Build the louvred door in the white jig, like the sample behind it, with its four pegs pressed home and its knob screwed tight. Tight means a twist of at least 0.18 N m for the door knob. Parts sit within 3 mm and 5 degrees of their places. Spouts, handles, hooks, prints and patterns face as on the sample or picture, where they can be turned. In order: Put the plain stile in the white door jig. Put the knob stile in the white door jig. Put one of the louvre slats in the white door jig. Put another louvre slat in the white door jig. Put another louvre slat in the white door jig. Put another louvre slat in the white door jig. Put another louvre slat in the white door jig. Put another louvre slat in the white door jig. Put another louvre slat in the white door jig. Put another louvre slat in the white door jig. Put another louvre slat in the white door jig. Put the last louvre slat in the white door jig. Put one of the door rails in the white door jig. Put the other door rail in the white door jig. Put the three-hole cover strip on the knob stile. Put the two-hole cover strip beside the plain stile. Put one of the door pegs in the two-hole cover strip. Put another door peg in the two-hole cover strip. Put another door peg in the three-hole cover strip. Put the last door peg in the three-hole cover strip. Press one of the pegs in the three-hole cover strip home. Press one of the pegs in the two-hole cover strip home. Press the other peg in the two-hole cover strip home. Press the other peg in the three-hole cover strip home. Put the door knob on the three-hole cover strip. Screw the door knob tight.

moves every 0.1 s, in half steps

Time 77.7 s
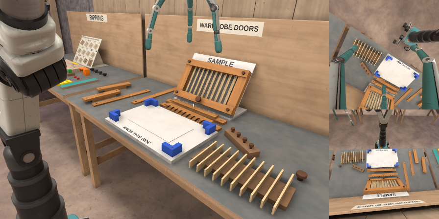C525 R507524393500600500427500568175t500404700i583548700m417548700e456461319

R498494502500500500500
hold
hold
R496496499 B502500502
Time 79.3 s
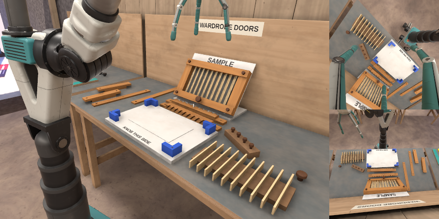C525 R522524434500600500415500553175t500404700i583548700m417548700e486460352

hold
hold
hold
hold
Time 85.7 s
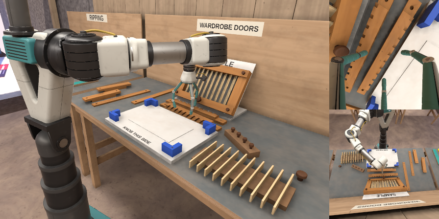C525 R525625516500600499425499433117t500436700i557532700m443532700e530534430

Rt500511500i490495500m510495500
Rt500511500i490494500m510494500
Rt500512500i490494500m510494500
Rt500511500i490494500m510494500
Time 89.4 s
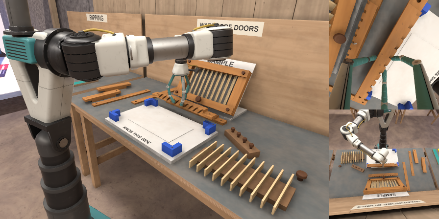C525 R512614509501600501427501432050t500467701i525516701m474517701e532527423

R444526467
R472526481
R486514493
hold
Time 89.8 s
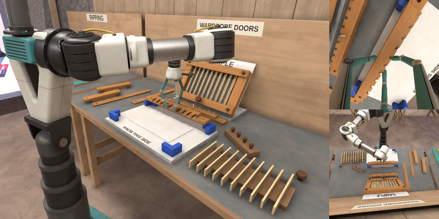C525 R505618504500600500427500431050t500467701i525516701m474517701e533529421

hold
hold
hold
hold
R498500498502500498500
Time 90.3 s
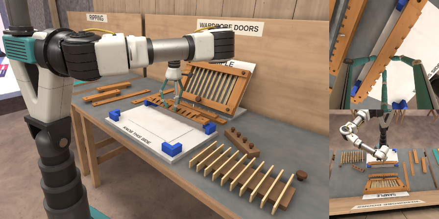C525 R505618504499600500427500431050t500467701i525516701m474517701e533529421

R498508498
R498520498
R498530498
R498538498
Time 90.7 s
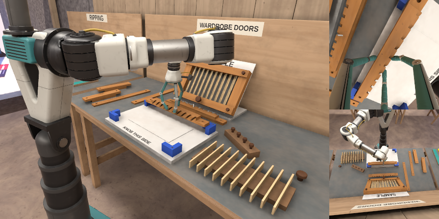C525 R505622504500600500427500431050t500467701i525516701m474517701e533530421

R498540498
R500534500
R500526502
R500520502
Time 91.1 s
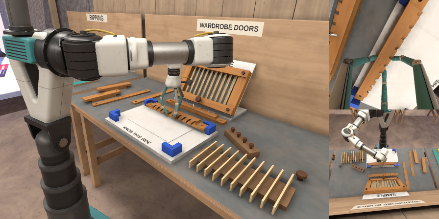C525 R506628505500600500427500431050t500467701i525516701m473516701e533533422

R500514500
hold
R498502498
hold
hold
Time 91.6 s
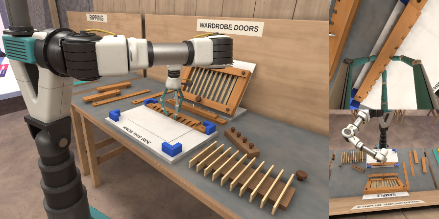C525 R506629505500600501427501431050t500467701i525516701m474516701e532534422

Rt500492500i508504500m492504500
Ri508505500m492505500
Rt500492500i508505501m492505501
R498500500t500498499i505503499m497502499
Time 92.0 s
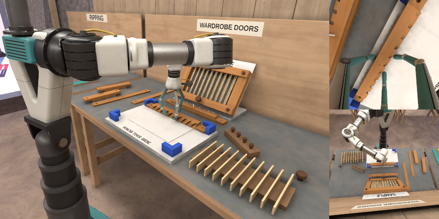C525 R506629505500600501427501431068t500459701i534521702m465521702e532534422

Rt500503499i502500499m499500499
Rt500505499i501499498m500499498
Ri500499499m500499499
hold
hold
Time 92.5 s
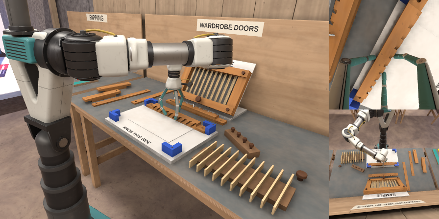C525 R506630505500600501427501431065t500464700i535520700m465520700e532534423

R498476498t500496500
R498454500500498500500
R503428505500484500500
R508418511500468500500
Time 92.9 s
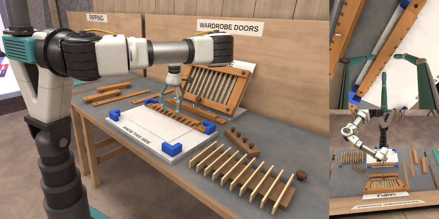C525 R506623505500600501430501428068t500460700i535520700m465520700e533532422

R516432517500448500500e500474500
R521458520500436500500e498486509
R523480524500428500500e497496513
R523492524500424500500e496500511
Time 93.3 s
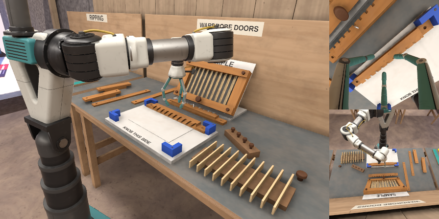C525 R510616509500600501459500409068t500460700i535520700m465520700e532529423

R524496526500422500500
R523498524500422500500
R524498526500422500500
R526498525500424500500
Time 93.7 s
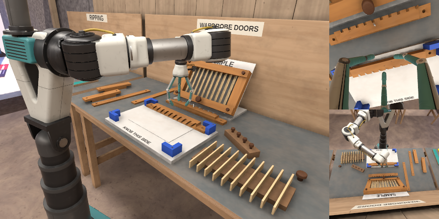C525 R514616513499600500502500400068t500460700i535520700m465520700e531529426

R526498525502424500500
R524498526502424500500
R524498526502422500500
R525496523500422500500
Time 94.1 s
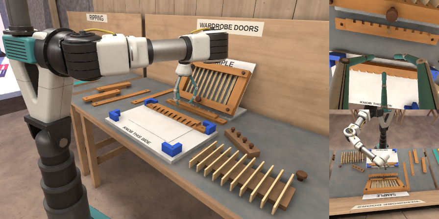C525 R519616517499600500543501410068t500460700i535520700m465520700e530531429

R525496523500422498500
R523496524502424498500
R524498526502424500500
R524498526500424500500
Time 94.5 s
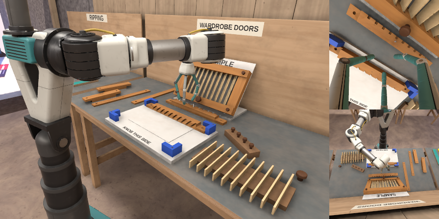C525 R523616521499600500577501436068t500460700i535520700m465520700e529532432

R524498526500422500500
R524498526500422498500
R525496523502422500500
R523496524502422500500e489500525
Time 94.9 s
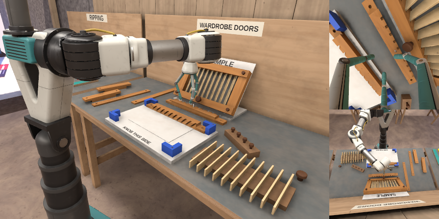C525 R527616525499600499597501475068t500460700i535520700m465520700e527533437

R525496523502424500500
R524498526502424498500
R524496526502424498500
R523498524500422500500
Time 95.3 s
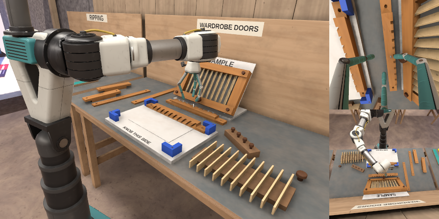C525 R532616530500600500599500517068t500460700i535520700m465520700e525532441

R523498524500422500500
R523500524500424500500
R523514524502426498500
R521530520502434498500
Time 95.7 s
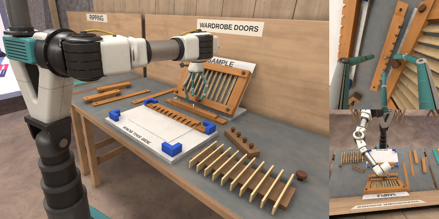C525 R536617533500600499585501552068t500460700i535520700m465520700e522534446

R513546514500452500500
R506550507500474500500
R500538502
hold
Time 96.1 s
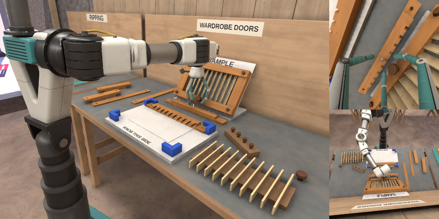C525 R538624535500600499573501569068t500460700i535520700m465520700e520538449

hold
hold
hold
R498510498
R498520498
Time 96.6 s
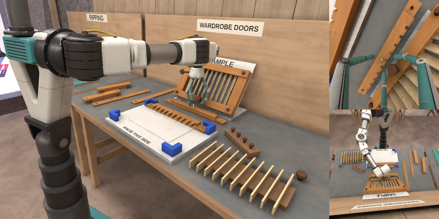C525 R538626535500600500573500569068t500460700i535520700m465520700e520539449

R498530498
R498534498502500498500
R498534498
R497530496
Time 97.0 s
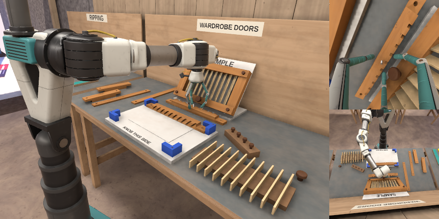C525 R538631535500600500573500569068t500460700i535520700m465520700e520542449

R497520496
hold
hold
hold
Rt500508500i492495500m508496500
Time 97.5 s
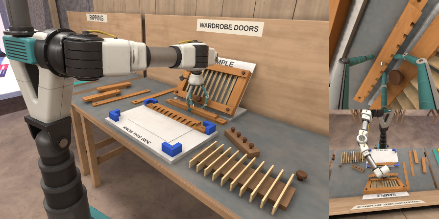C525 R538634535501600500573499569068t500460700i535520700m465520700e519543449

Rt500507500i494496500m507496500
Rt500507500i494496500m506496500
Rt500507500i494496500m506496500
Ri495496501m505496501
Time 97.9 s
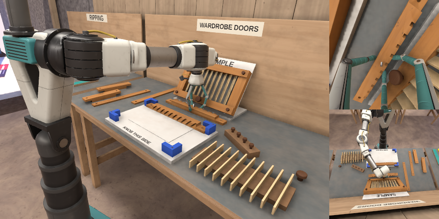C525 R538634535501600500573499569053t500467700i528517700m472517700e519543449

Rm503496501
Rt500505500i499496500m500496500
Ri500497500m499496500
Ri501497500
Ri502497500m498497500
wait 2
R493480497
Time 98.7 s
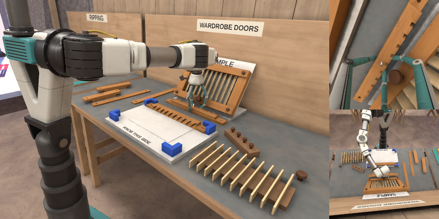C525 R538634535501600500573499569052t500467701i527517701m472517701e519543449

R491458494
R485426489
R477402480
R462396465
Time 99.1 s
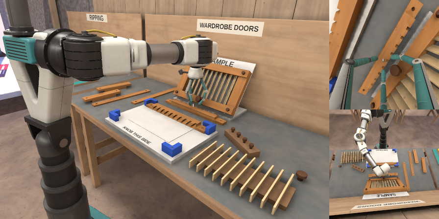C525 R536623533501600501573499569049t500472701i529514701m471514701e522538446

R445408450
R419436427
R399464407e539472414
R384484393
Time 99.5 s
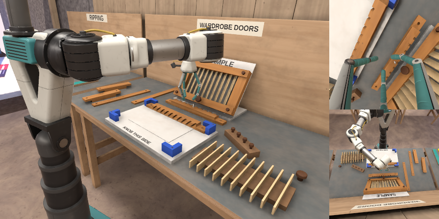C525 R523613522501600501573498569049t500472701i529514701m471514701e528531434

R376494387
R374498385
R374500385498500500500
R374498385e517496435
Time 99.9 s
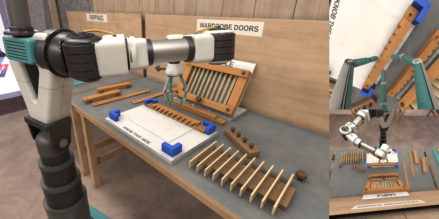C525 R504613503502600501573498569049t500472701i529514701m471514701e533529421

R374498385e514494442
R376498385500500500500e510494451
R376498387e507498464
R381502392e505502474
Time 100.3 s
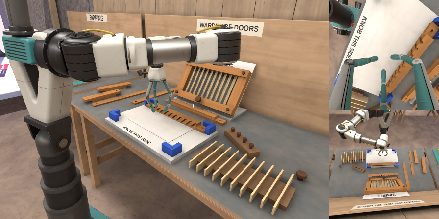C525 R487613487502600502573497569049t500472701i529514701m471514701e535528413

R394506402e503506485
R419520425e501514494
R447530452e502514498
R473526477e502512498
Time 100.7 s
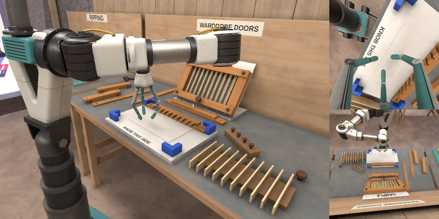C525 R472616473502600502573497569049t500472701i529514701m471514701e535529413

Re501510496
hold
R496500499
hold
hold
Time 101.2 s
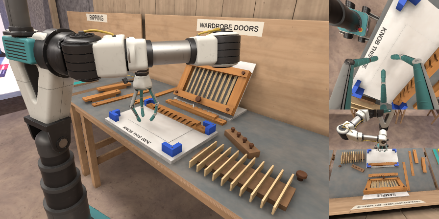C525 R471618472502600501573498569049t500472701i529514701m471514701e535530413

R498498500
hold
R498498502
hold
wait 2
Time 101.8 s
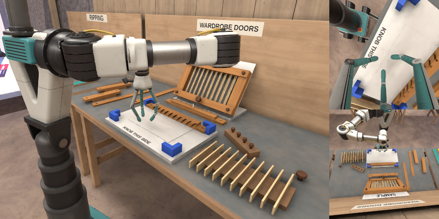C525 R471618472502600501573498569049t500472701i529514701m471514701e535530413

R508492509t500499499i496501498m504501498
R523486522t500493499i501504498m499504498
R551486549t500488499i507506499m493506499
R576490572
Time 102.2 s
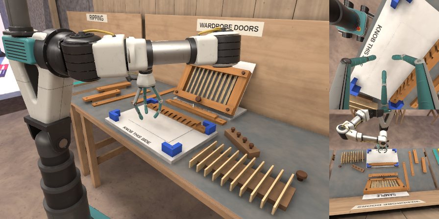C525 R476616477502600501573498569061t500463699i532518700m468518700e535530413

R597494592
R609496604e499498513
R617498609500500500500e495498526
R619498610e493500534
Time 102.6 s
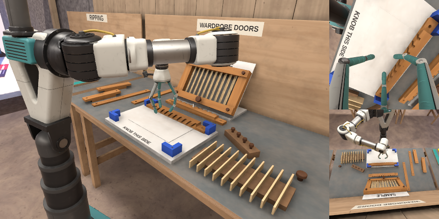C525 R491616491501600500573499569067t500460699i534520700m466520700e534530415

R619498612500500500500e488504550
R619498612
R619496612
R619496610
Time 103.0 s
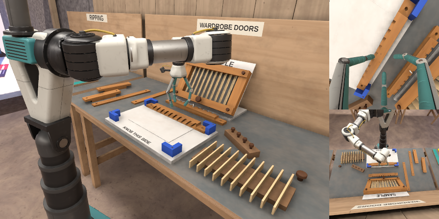C525 R511616510500600499573500569067t500460699i534520700m466520700e532531425

R617496610502500500500
R614502607
R602516597
R584532581
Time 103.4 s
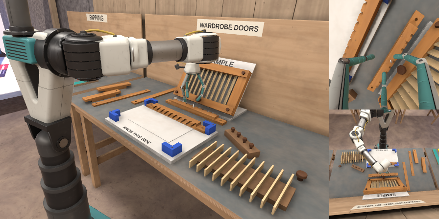C525 R532617530499600499573501569067t500460699i534520700m466520700e526534439

R554546552
R528552525
R508538507
R500520500
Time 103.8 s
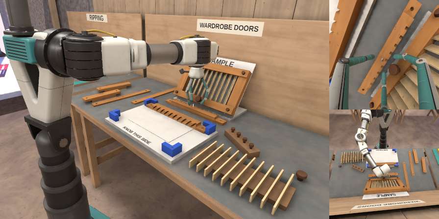C525 R537625535500600500573501569067t500460699i534520700m466520700e521539447

hold
R498500498
hold
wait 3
R495496497
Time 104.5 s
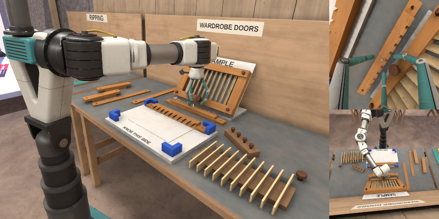C525 R537626535500600500573500569067t500460699i534520700m466520700e521539447

hold
hold
hold
hold
R498506500
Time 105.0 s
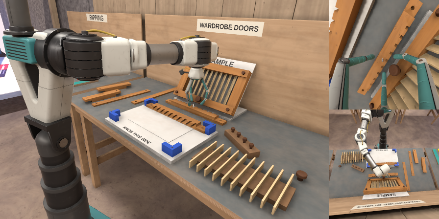C525 R537626534500600500573500569067t500460699i534520700m466520700e521539447

R498518500498502500500
R498528500
R498534500
R498532500
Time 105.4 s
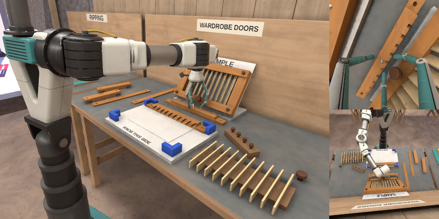C525 R537630535500600499573501568067t500460699i534520700m466520700e520541448

R496530499
R498522498
hold
hold
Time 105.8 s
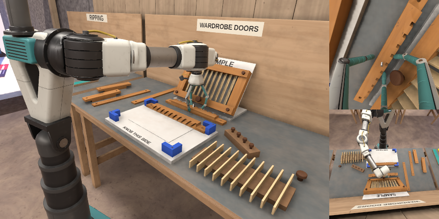C525 R537634535500600499573501568067t500460699i534520700m466520700e519543449

hold
hold
Rt500506501i494496501m506496501
hold
Rt500506500i493496500m507496500
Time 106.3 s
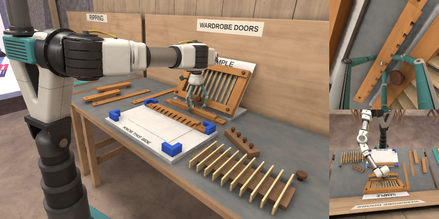C525 R537634535500600499573500568058t500465700i530517701m469518701e519543449

R496496499t500507500i492496499m508496499
Rt500508500i491495499m509495499
Rt500507500i493495499m506495499
Ri497495500m501495500
Ri501495500m498496500
Ri503496500m496496500
Ri504496500m496497500
